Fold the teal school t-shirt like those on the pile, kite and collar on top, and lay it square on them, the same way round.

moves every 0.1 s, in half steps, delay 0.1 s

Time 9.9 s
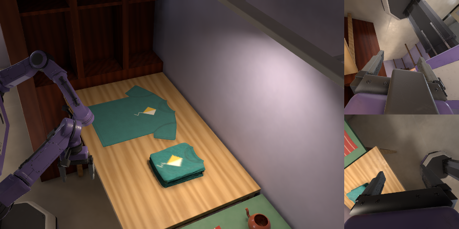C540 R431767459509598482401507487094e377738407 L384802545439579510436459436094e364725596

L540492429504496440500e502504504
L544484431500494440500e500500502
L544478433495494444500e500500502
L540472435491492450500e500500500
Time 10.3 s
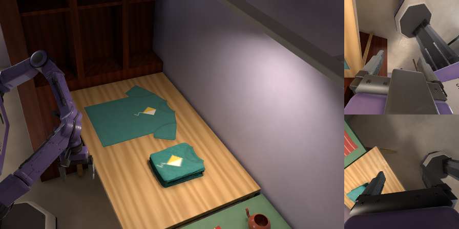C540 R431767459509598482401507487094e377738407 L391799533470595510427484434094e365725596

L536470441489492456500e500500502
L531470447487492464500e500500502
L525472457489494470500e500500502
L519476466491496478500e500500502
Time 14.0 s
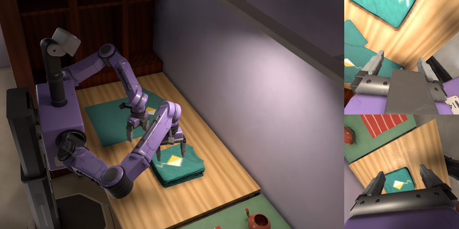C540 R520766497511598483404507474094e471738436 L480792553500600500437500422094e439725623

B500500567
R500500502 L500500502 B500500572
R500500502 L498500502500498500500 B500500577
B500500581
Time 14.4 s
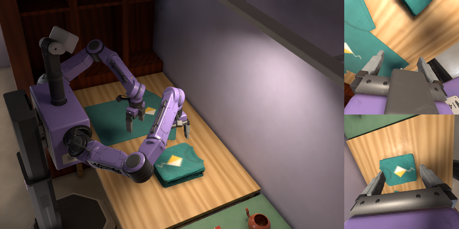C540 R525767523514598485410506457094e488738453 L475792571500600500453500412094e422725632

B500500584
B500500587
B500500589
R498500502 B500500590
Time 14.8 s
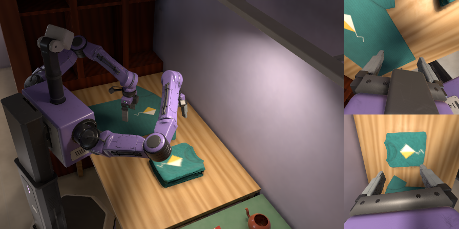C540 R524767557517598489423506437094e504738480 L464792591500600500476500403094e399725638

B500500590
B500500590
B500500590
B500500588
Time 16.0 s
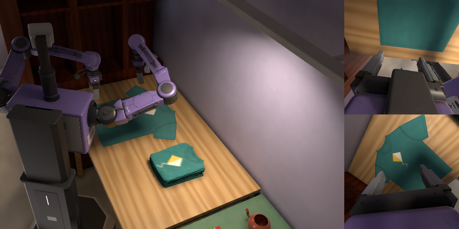C540 R480766640520598502479507402094e513738569 L412792629500600500542500409094e331725625

R502500500 L502500500 B500500540
R502500498 B500500532
R502500498 B500500524
R502500498 L502500500 B500500516
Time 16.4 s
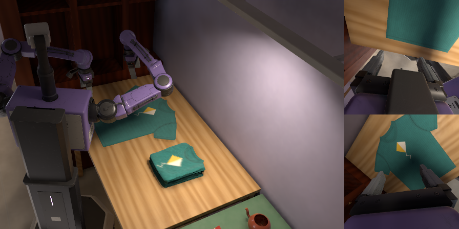C540 R468766651520598504490507401094e507738586 L402792632500600500552500415094e320725617

R502500496 L502500500500502500500
R502500498 L502500500
hold
hold
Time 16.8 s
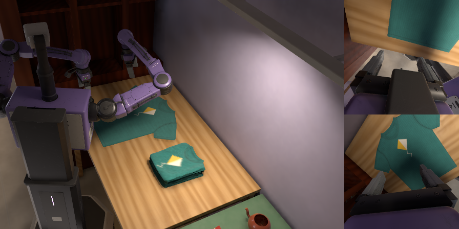C540 R467767652520598505492507401094e507738587 L401792633500600500552500415094e319725616

hold
hold
R527524525500492500492 L500508500500500500497
R555548549498482502485 L502516500500502500494
R578568570498476502500 L504526500
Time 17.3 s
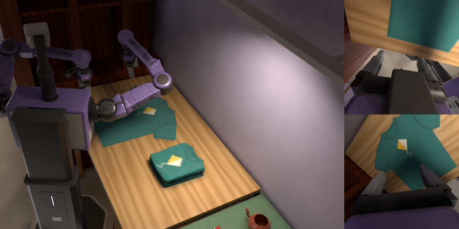C540 R468767652520598505493507401092e507739587 L401792632500600500552500415091e319725616

R580572574498476502494 L506530500500502500495
R576572570500476500500 L506534500500502500500
R570570562500476500495 L506536498500502500495
R564568558500476500500 L504538496e508522510
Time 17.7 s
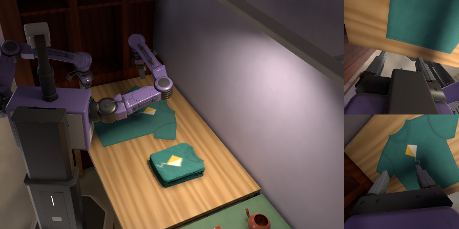C540 R481779664518598505506504400073e508747589 L402797633500600500551500414083e320727617

R561568554500478500495 L506540498500502500495e508526512
R555568549500478500500 L506542498
R549568543500480500497 L506544500500504500495
R541566535500480500500e498530508 L506544500
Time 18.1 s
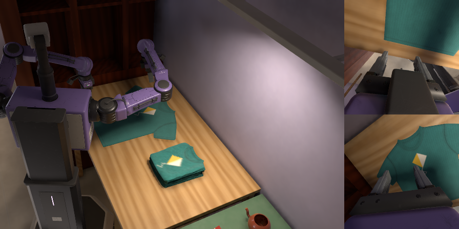C540 R491791674516598506519503402063e508752591 L403804632500600500550500414073e322731619

R533564529500480500497 L508546498500504500495
R527564523500482500500 L508544500
R524564519500482500500 L508544498500502500495
R522564517500484498500 L506540500500502500500e508528508
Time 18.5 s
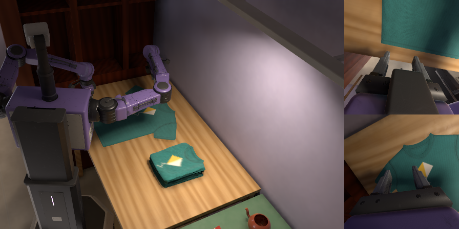C540 R498802679515599507530502405057e507756593 L404812632500600500549500413063e324735621

R520562515498484498496 L506540498500504498497e506528508
R518560512498486498500 L504536498e506528508
R514560510498486498500 L504534498500502500497
R510560506500486498500 L504528498
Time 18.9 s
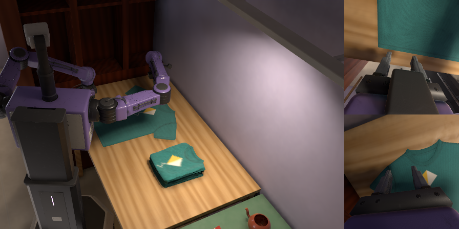C540 R501813682515599507539501408053e506759595 L405819632500600500547500412055e325739622

R508556504500488498500 L504524500500502500500
R504538500500492500500 L502516500
R500520500
R500504500
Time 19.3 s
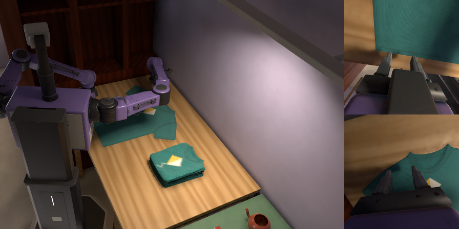C540 R503823683515598508546500411053e505762595 L406823632500600500546500411052e327742622

hold
hold
hold
hold
R498498500
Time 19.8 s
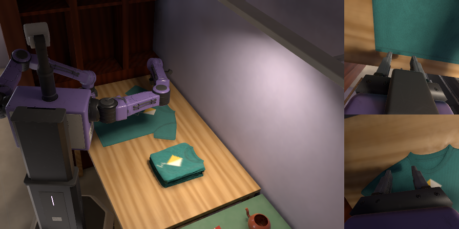C540 R503823683515599508546500411053e506762595 L406823632500600500546500411052e327742622

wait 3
R498516500496500508500 L500516500
R498532500492500516500 L500532500
R498544500489500520500 L500544500
R498544500489500520500 L500544500
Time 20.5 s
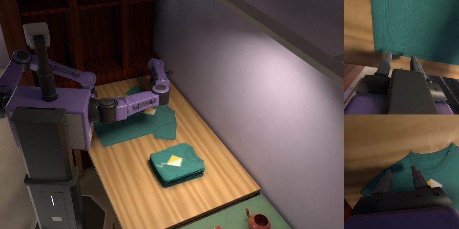C540 R503826683510599505546500411053e505762596 L406826632500600500546500411052e327743623

R498536498492500516500 L500536500e504524504
R498528498494500512500 L500530498e502524504
R498522498 L498524498
R498518500 L498520500
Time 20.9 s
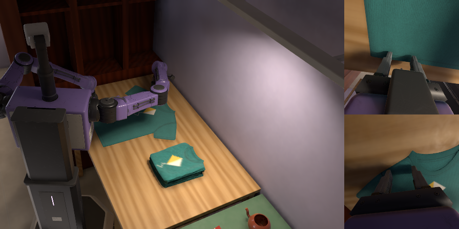C540 R502833682501600500546500411053e503765599 L406833632500600500546500411052e328747623

R500516500 L500516500
R500512500 L500512500
R500510500500500500497 L500508500
R500508500 L500508500
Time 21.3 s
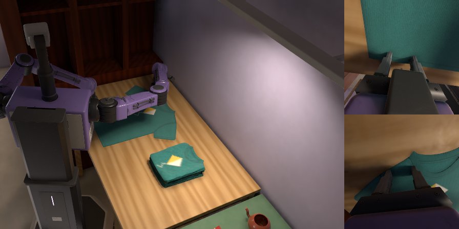C540 R502835682500600500546500411050e502766600 L406835632500600500546500411052e328749624

hold
hold
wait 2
R500506500500500500495 L500506500500500500492
R500504500500500500490 L500504500500500500490
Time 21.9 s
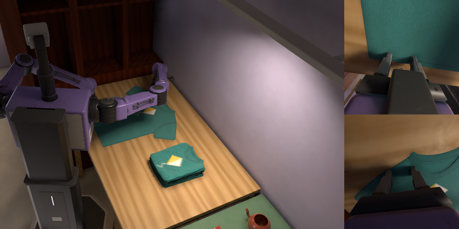C540 R502835682500600500546500411050e502766600 L406835632500600500546500411049e329749624

R500504500500500500490 L500504500500500500493
hold
hold
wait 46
R500504500500500500492 L500506500500500500493
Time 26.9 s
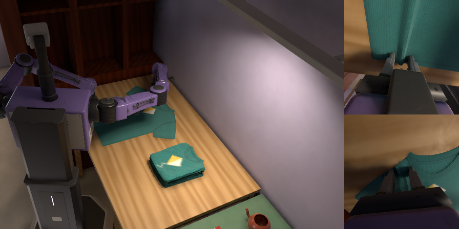C540 R502835682500600500546500411038e502766600 L406835632500600500546500411037e329748624

hold
hold
hold
R500504500498500500493 L500504500500500500493
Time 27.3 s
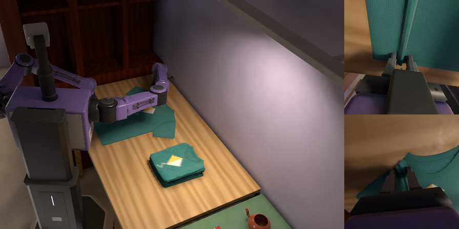C540 R502835682500600500546500411030e502766600 L406835632500600500546500411030e329748624

hold
hold
R500504502500500500500
R500504502500500500493 L500506500498500500493
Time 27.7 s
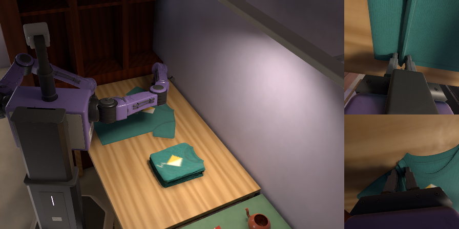C540 R502835682500600500546500411024e502766600 L406835632500600500546500411024e329748624

hold
R502504500
hold
R502504500500500500493 L500504500500500500493
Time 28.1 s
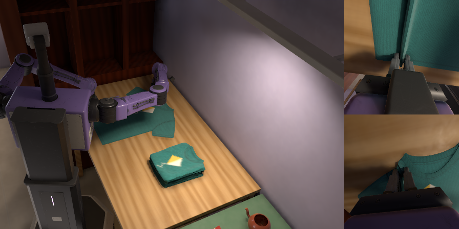C540 R502835682500600500546500411017e502766600 L406835632500600500546500411017e329749624

hold
R500504500500500500495 L500506500500500500495
R500504500500500500495e500510500 L500506500500500500495
hold
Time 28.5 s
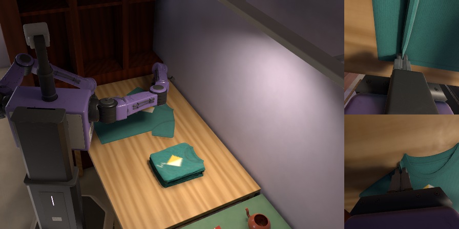C540 R502835682500600500546500411006e502766600 L406835632500600500546500411004e329748624

hold
hold
L500506500500500500490
hold
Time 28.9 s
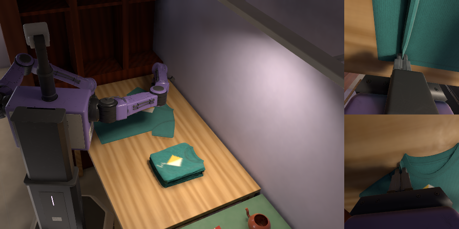C540 R502835682500600500546500411006e502767600 L406835632500600500546500411004e329748624

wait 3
R502500500 L500500500
R502494500 L500494500
R502486498 L500488498
R502480496 L502480496
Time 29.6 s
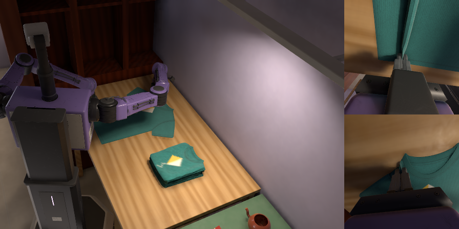C540 R502835682500600500546500411006e502767600 L406835632500600500546500411004e329748623

R502476494 L502476494
R502474492 L502474492e498490498
R504472490 L504472490
R506470486498500498500 L506470486498500500500
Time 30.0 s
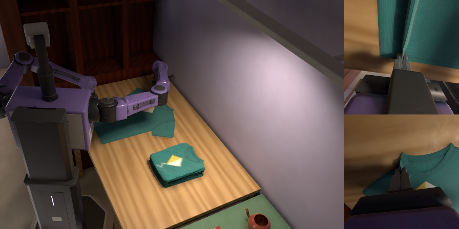C540 R503830681500600500546500411006e504765598 L406830631500600500546500411004e328745623

R511464480 L511464480496500500500
R515460474496500496500 L513460474
R517456468496500496500 L515456466494500498500
R519454464494500496500 L517454462494500498500e500482496
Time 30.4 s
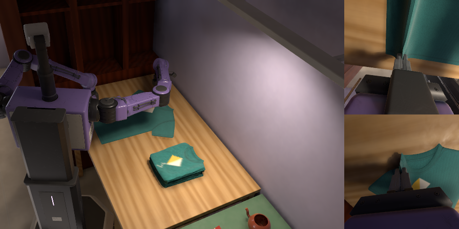C540 R505824678502600499546498411006e505763595 L408825628500600499546499411004e329743622

R521454463494500494500 L517454460492500496500
R521454463494500494500 L517454460492500496500
R519456462494500494500 L517456460492500496500
R519456464494500494500 L519456462492500498500
